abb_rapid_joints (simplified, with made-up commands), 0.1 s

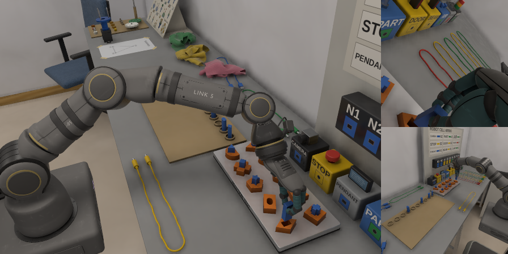R joints -5 51 -41 63 -5 57 71, 573 -259 97, 1 -2 -100, 5 -100 3, 7, tips 12 29 104, 20 49 106, 5 49 105. Torso joints 525. Base. Camera 248 -642 635, 25 79 -56, 93 -35 -7
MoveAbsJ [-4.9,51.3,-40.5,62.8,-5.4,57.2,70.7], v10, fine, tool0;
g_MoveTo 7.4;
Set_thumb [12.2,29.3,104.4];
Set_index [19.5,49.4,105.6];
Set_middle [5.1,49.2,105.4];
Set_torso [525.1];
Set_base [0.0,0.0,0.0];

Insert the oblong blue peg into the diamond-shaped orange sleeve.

MoveAbsJ [-5.5,50.6,-40.7,64.6,-5.4,55.5,71.2], v80, fine, tool0;
g_MoveTo 0.0;
Set_thumb [13.7,39.8,101.0];
Set_index [18.8,45.0,103.2];
Set_middle [4.6,44.4,102.8];
Set_base [0.0,-0.1,0.0];
